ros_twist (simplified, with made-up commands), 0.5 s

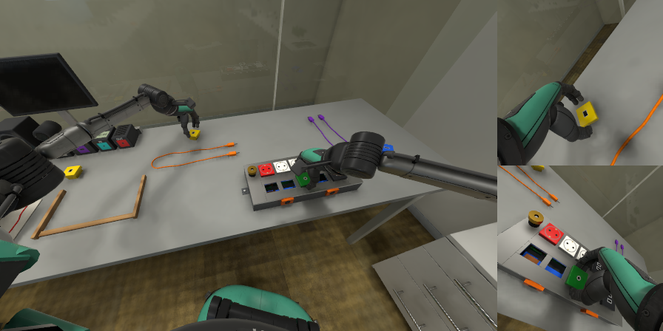R 473 -75 860, 0 -3 -100, 92 38 -1, 42, tips 15 19 125, 24 76 125, 7 76 125, -10 43 56, -22 41 51. L 662 382 844, -1 0 -100, -100 -1 1, 55, tips 15 -12 125, 24 -82 125, 6 -82 125, -10 -40 66, -21 -39 60. Base. Head 12 40. Camera 150 17 1263, 64 16 -75, 20 -98 -3

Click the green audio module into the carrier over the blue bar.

right_twist: {linear: {x: 0.000, y: 0.000, z: 0.006}, angular: {x: 0.00, y: 0.00, z: 0.00}}
right_gripper: {position: 0.051}
right_thumb: {thumb_x: 0.000, thumb_y: -0.009, thumb_z: 0.000}
right_index: {index_x: 0.000, index_y: 0.009, index_z: 0.000}
right_middle: {middle_x: 0.000, middle_y: 0.010, middle_z: 0.000}
right_ring: {ring_x: 0.000, ring_y: 0.000, ring_z: 0.000}
right_little: {little_x: 0.000, little_y: 0.000, little_z: 0.000}
left_twist: {linear: {x: 0.001, y: 0.001, z: -0.027}, angular: {x: 0.00, y: 0.01, z: 0.01}}
left_gripper: {position: 0.043}
left_thumb: {thumb_x: 0.001, thumb_y: -0.013, thumb_z: -0.002}
left_index: {index_x: 0.000, index_y: 0.009, index_z: 0.000}
left_middle: {middle_x: -0.001, middle_y: 0.007, middle_z: -0.003}
left_ring: {ring_x: 0.000, ring_y: 0.000, ring_z: -0.002}
left_little: {little_x: 0.000, little_y: 0.000, little_z: 0.000}
cmd_vel: {linear: {x: 0.000, y: 0.000}, angular: {z: 0.000}}
head: {pan: 0.00, tilt: 0.00}
